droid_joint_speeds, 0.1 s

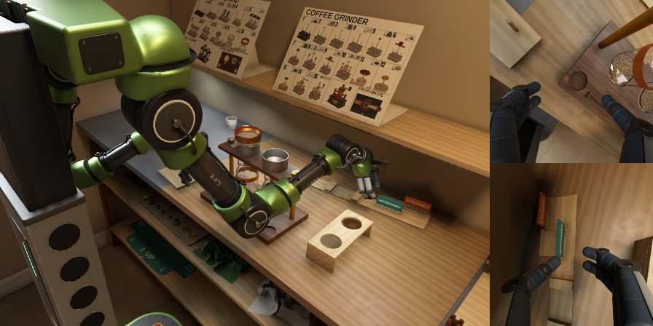R joints 9 25 85 4 -51 146, 741 -359 914, 33 -35 -87, -93 -30 -23, 32, tips 0 -25 145, 12 25 147, -12 24 147. L joints -26 -23 141 12 -67 148, 377 71 906, 31 0 -95, 56 -81 18, 91, tips 0 55 146, 12 -54 147, -12 -54 147. Torso joints 597. Base. Camera -250 -803 1623, 58 62 -52, 73 -68 0

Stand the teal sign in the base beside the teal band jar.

[-0.02, 0.19, -0.50, -0.54, 0.40, 0.62, 0.76, 0.000, -0.007, 0.010, 0.000, -0.006, 0.010, 0.000, -0.006, 0.010, 0.00, 0.00, 0.00, 0.00, 0.00, 0.00, 0.27, 0.000, 0.000, 0.000, 0.000, 0.000, 0.000, 0.000, 0.000, 0.000, 0.000, 0.000, 0.000, 0.00]
